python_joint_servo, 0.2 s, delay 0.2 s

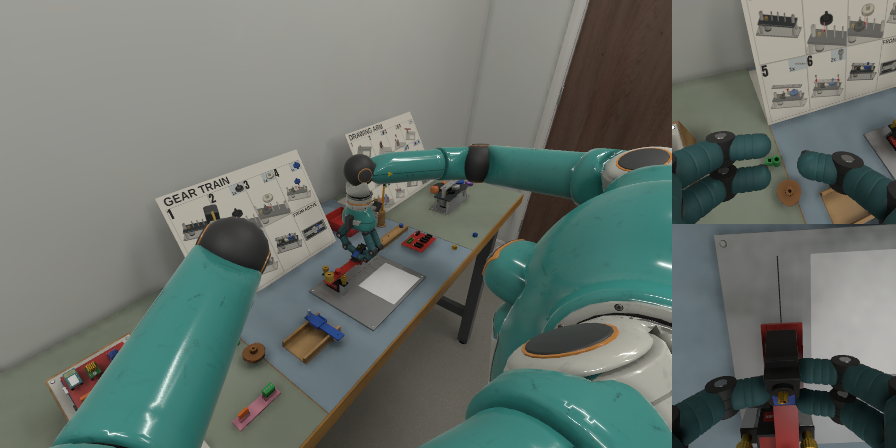R joints 83 40 -61 85 -102 94 59, 521 -103 67, 0 0 -100, -100 0 0, 14, tips 0 -17 128, 12 15 130, -12 15 130. L joints 60 93 -40 127 -111 48 -49, 522 258 236, 70 -29 -65, -38 -92 0, 16, tips 0 17 130, 12 -16 131, -12 -16 130. Torso joints 464. Base. Camera 87 474 589, 57 -65 -51, -76 -65 -2
right.servo_j([1.447, 0.703, -1.070, 1.477, -1.776, 1.637, 1.032])
right.gripper.move(0.014)
right.move_thumb(0.000, -0.017, 0.128)
right.move_index(0.012, 0.015, 0.130)
right.move_middle(-0.012, 0.015, 0.130)
left.servo_j([1.054, 1.616, -0.691, 2.212, -1.943, 0.844, -0.861])
left.gripper.move(0.016)
left.move_thumb(0.000, 0.017, 0.130)
left.move_index(0.012, -0.016, 0.131)
left.move_middle(-0.012, -0.016, 0.130)
torso.move(0.464)
base.move(0.000, 0.000, 0.000)

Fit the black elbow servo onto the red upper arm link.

right.servo_j([1.446, 0.703, -1.070, 1.478, -1.776, 1.636, 1.030])
right.gripper.move(0.000)
right.move_thumb(0.000, 0.001, 0.118)
right.move_index(0.012, -0.001, 0.122)
right.move_middle(-0.012, -0.001, 0.122)
left.servo_j([1.054, 1.614, -0.692, 2.211, -1.945, 0.844, -0.861])
left.gripper.move(0.017)
left.move_thumb(0.000, 0.018, 0.129)
left.move_middle(-0.012, -0.015, 0.130)
